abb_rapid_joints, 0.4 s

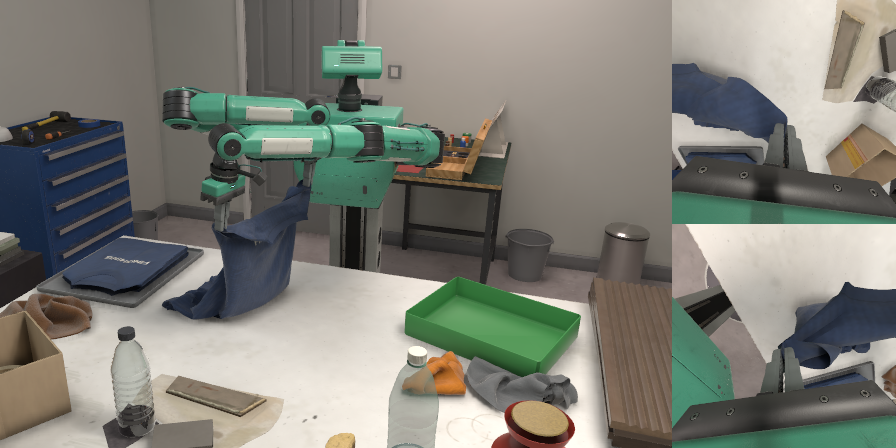R joints 113 24 -83 136 -58 92 38, 282 -78 1151, -5 -13 -99, 96 -27 -1, 4. L joints 105 -17 -98 33 -66 90 -55, 685 -185 1151, -3 -14 -99, 97 -26 0, 3. Torso joints 669. Base. Camera 2000 385 1687, -91 -20 -35, -22 98 2
T_ROB_R: MoveAbsJ [112.6,24.2,-82.8,136.4,-58.4,92.3,38.0], vmax, fine, tool0;
T_ROB_R: g_MoveTo 3.7;
T_ROB_L: MoveAbsJ [104.5,-16.8,-97.6,33.4,-66.1,90.1,-54.6], vmax, fine, tool0;
T_ROB_L: g_MoveTo 2.9;
Set_torso [668.7];
Set_base [0.0,0.0,0.0];

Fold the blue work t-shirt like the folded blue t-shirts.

T_ROB_R: MoveAbsJ [109.8,19.6,-86.2,134.4,-64.4,89.7,39.5], vmax, fine, tool0;
T_ROB_R: g_MoveTo 1.2;
T_ROB_L: MoveAbsJ [102.8,-11.7,-98.9,40.4,-67.5,87.6,-53.6], vmax, fine, tool0;
T_ROB_L: g_MoveTo 1.3;
Set_base [0.0,0.2,0.0];
